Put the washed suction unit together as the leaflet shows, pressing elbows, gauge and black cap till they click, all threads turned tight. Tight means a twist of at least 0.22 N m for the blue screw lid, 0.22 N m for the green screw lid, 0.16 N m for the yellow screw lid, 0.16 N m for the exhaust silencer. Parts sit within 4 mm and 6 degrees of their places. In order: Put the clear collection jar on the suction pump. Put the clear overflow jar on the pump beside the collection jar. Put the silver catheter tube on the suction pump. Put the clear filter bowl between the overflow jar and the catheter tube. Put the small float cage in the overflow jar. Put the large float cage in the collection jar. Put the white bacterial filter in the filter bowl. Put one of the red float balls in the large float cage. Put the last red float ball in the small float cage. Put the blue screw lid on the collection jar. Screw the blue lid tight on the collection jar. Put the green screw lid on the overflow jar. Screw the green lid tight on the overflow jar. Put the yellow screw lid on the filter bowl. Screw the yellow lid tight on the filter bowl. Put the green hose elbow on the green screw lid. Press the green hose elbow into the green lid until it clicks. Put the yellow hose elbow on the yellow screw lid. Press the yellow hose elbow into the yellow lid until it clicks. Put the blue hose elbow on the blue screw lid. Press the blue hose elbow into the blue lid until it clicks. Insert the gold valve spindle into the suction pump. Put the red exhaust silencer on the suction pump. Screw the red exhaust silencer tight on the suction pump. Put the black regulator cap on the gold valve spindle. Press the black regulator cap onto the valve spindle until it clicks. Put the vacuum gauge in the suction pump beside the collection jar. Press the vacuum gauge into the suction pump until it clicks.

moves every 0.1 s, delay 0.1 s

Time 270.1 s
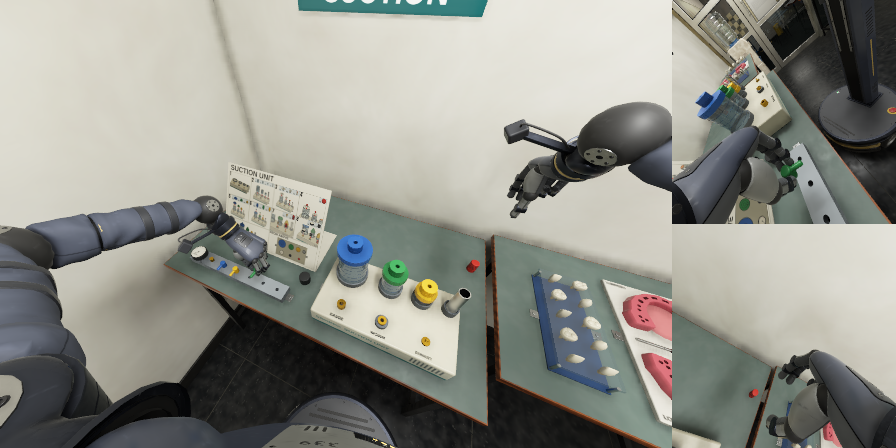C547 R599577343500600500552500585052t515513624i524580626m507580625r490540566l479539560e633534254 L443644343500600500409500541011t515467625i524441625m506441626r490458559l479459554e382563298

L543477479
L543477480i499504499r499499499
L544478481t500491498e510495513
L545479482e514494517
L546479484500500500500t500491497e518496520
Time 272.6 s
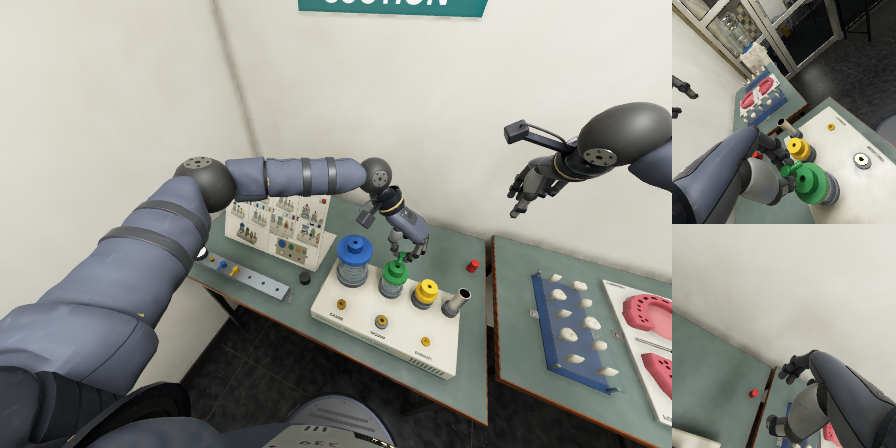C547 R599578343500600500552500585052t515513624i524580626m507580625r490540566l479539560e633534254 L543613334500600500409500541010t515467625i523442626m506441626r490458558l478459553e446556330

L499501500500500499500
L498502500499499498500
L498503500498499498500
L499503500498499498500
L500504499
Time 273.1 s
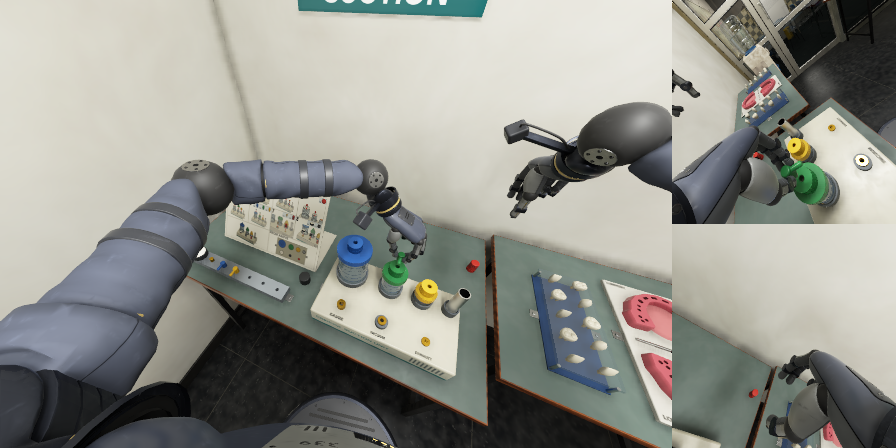C547 R599578343500600500552500585052t515513624i524580626m507580625r490540566l479539560e633534254 L543613334502600499409503541010t515467625i523442626m506441626r490458558l478459553e444558330

L500505499
L500505500
L499505500
L499505500
L500506500
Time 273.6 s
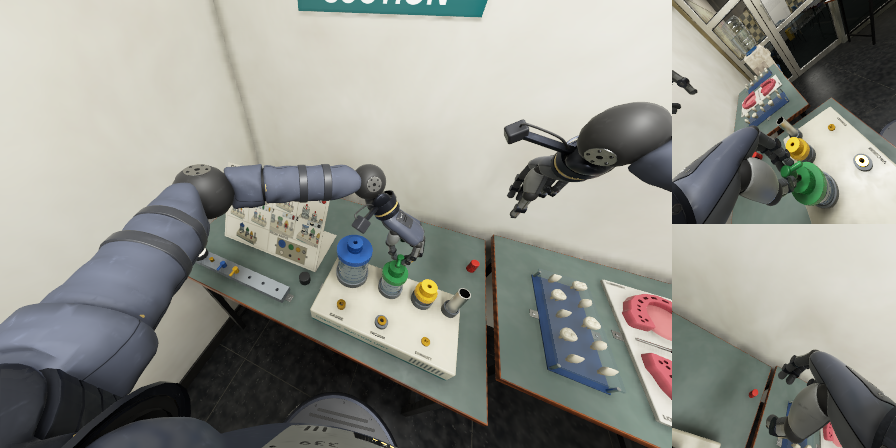C547 R599578343500600500552500585052t515513624i524580626m507580625r490540566l479539560e633534254 L543616334503600498408504540010t515467625i523442626m506441626r490458558l478459553e444560330

L500506500
L500505499
L500505499
L500505500
L500505500
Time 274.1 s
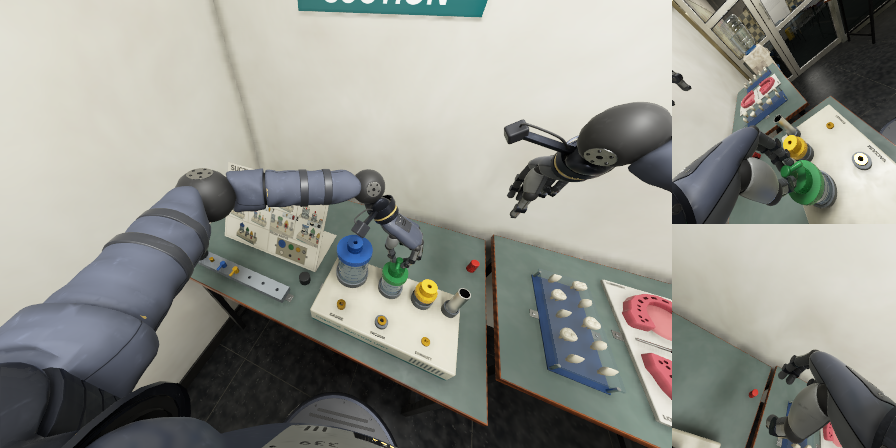C547 R599578343500600500552500585052t515513624i524580626m507580625r490540566l479539560e633534254 L543619334503600498408504540010t515467625i523442626m506441626r490458558l478459553e444561330

L499505500
L499505499
L500505500
hold
hold
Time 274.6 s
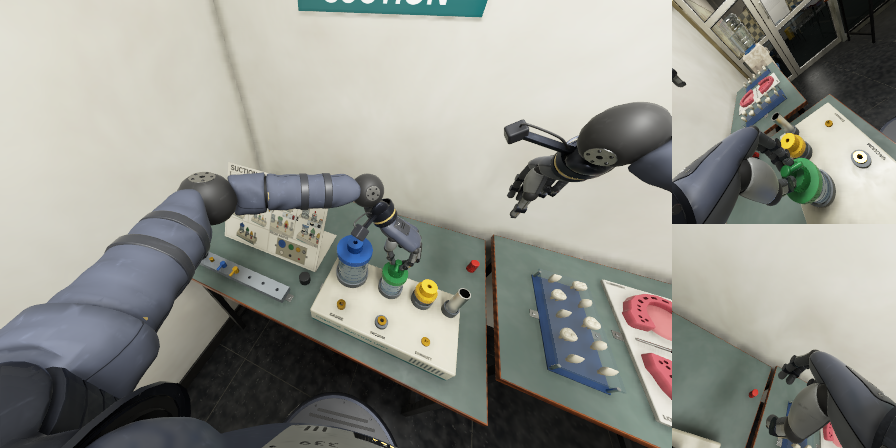C547 R599578343500600500552500585052t515513624i524580626m507580625r490540566l479539560e633534254 L543622334503600498408504540010t515467625i523442625m506441626r490458558l478459553e444563330

hold
hold
hold
hold
hold
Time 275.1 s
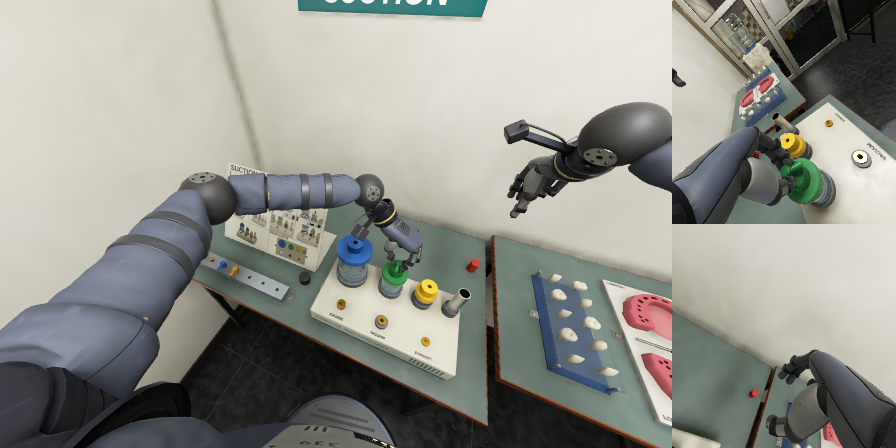C547 R599578343500600500552500585052t515513624i524580626m507580625r490540566l479539560e633534254 L543622334503600498408504540010t515467625i523442625m506441626r490458558l478459553e444563330

hold
hold
hold
hold
hold
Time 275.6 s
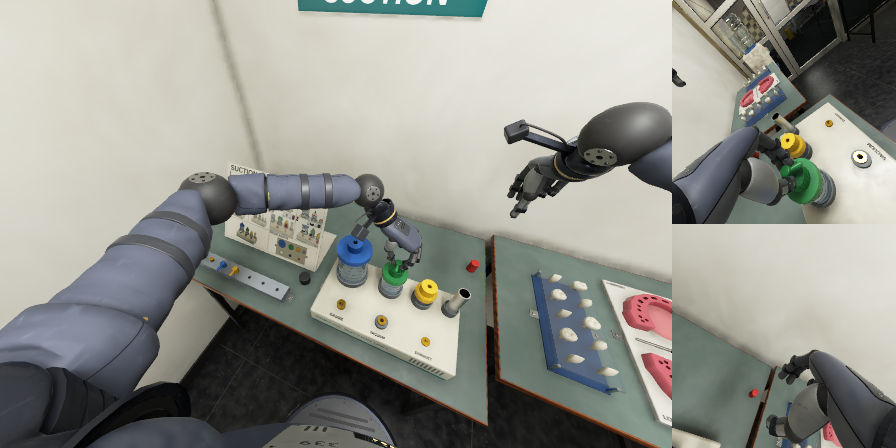C547 R599578343500600500552500585052t515513624i524580626m507580625r490540566l479539560e633534254 L543622334503600498408504540010t515467625i523442625m506441626r490458558l478459553e444563330

Lt500495499i500502499m500504498
Lt500499500i500501500m500501500
Lt500501500i500498500m500499500
Lt500502500i500497500m500497500
Lt500504500i500496500m500496500
Lt500506500i500493500m500492500r500501502l500500501
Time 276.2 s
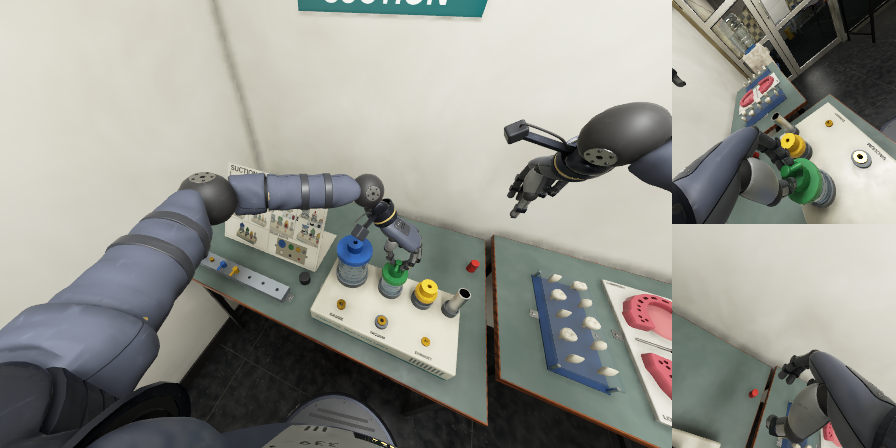C547 R599578343500600500552500585052t515513624i524580626m507580625r490540566l479539560e633534254 L543622334503600498408504540015t515469625i524439625m506439626r490458558l478459553e444563330

Lt500503499i500495500m500494499r500501504l500500503
Lm500497499r500501505l500500503
Lm500500499r500501505l501502505
Lm500501500l501502503
Ll501501503
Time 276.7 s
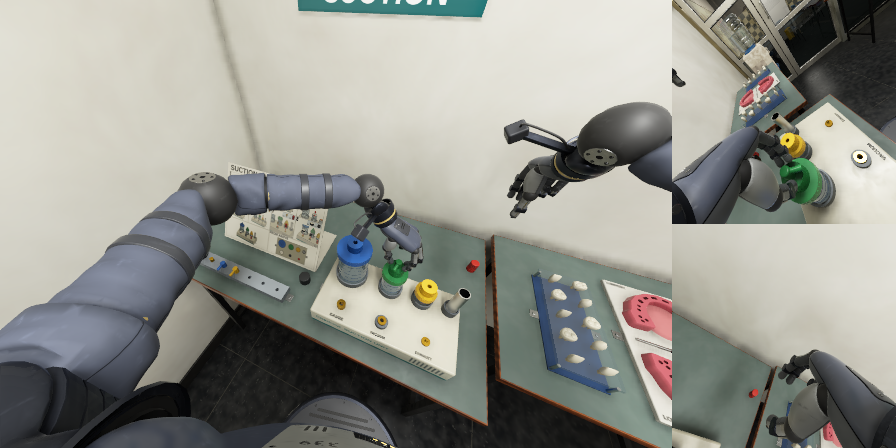C547 R599578343500600500552500585052t515513624i524580626m507580625r490540566l479539560e633534254 L543622334503600498408504540024t515473624i524434625m506433625r490459564l478461558e444563330

Lr500500501
L500496499r500500501
L500489499501500501500
L500484499
L502483499501500501500
L505487498e507488502
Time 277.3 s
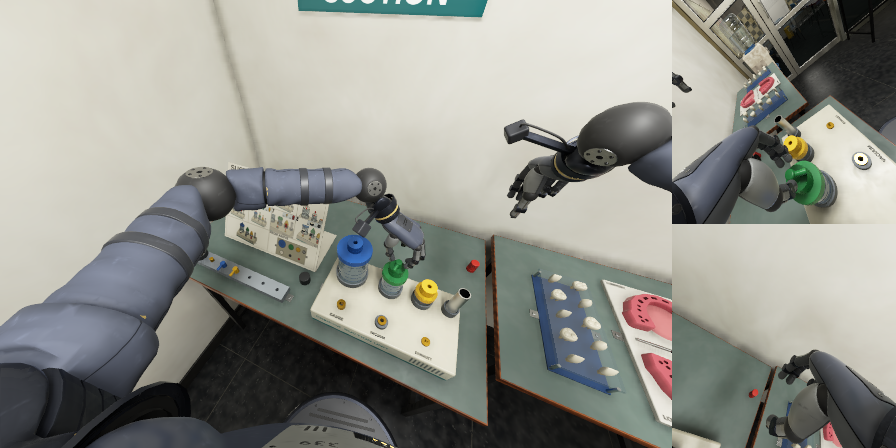C547 R599578343500600500552500585052t515513624i524580626m507580625r490540566l479539560e633534254 L543617334502600499408503540024t515473624i524434625m506433626r490460566l479461560e444561330

L511495495501500501500
L512502495
L508507496500500501500
L503508498500500501500
hold
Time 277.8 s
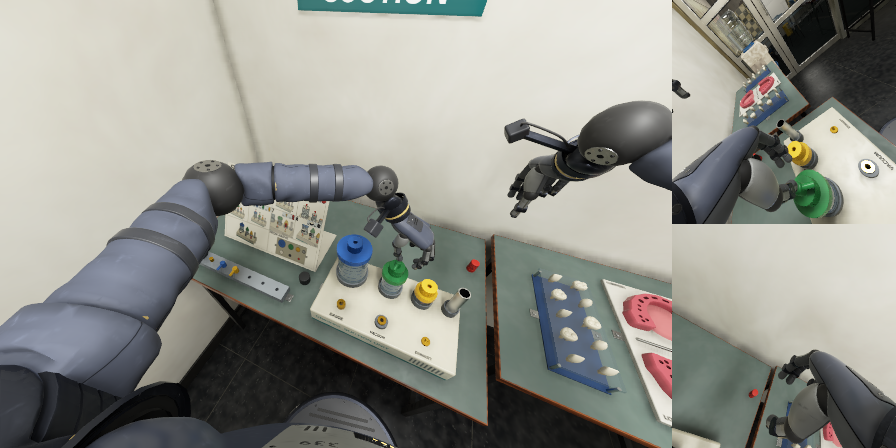C547 R599577343500600500552500585052t515513624i524580626m507580625r490540566l479539560e633534254 L547616332500600500408500540024t515473624i524434625m506433626r490460566l479461560e449558330

hold
hold
L500500500
L500502500
L500504500
L500506500
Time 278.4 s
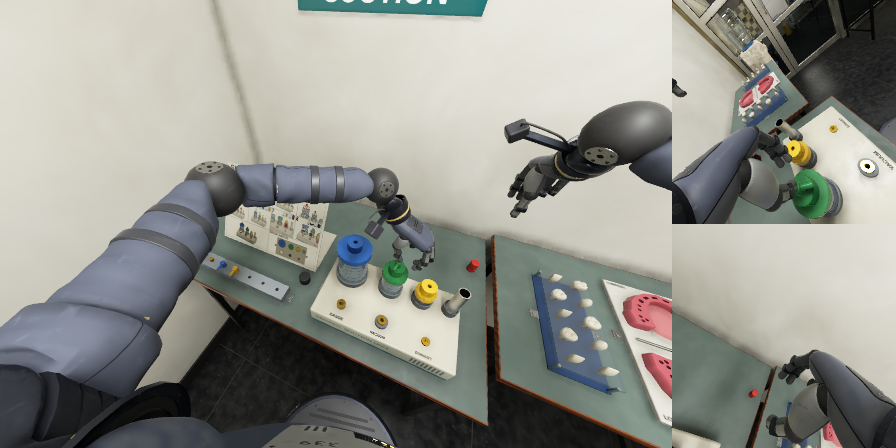C547 R599577343500600500552500585052t515513624i524580626m507580625r490540566l479539560e633534254 L547617332500600500408500540024t515473624i524434625m506433626r490460566l479461560e449558330

L500508500t500500501
L500511500
L500513501
L499515501
L499517500
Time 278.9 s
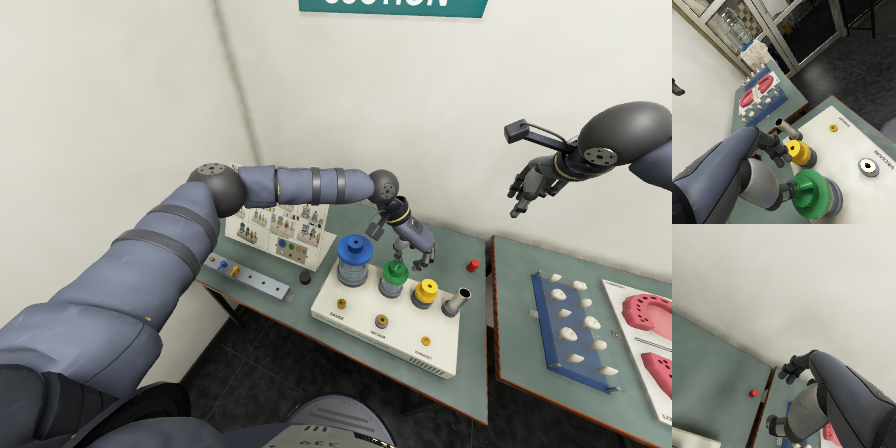C547 R599577343500600500552500585052t515513624i524580626m507580625r490540566l479539560e633534255 L548618332500600500408500540024t515473624i524434625m506433626r490460566l479461560e450559331

hold
hold
hold
L500502502t500504501i500497500m500497500
L499501501
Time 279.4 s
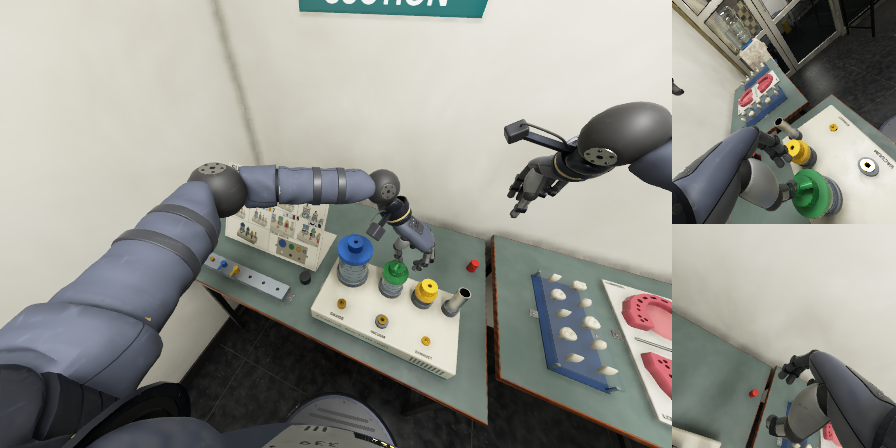C547 R599577343500600500552500585052t515513624i524580626m507580625r490540566l479539560e633534255 L548618332499600501408499540023t514472624i524434625m506433626r490460566l479461560e451559331

L498497502t501506501
L494493501t500503500
L490494503
L488499505t500499500
L491508505t500499500
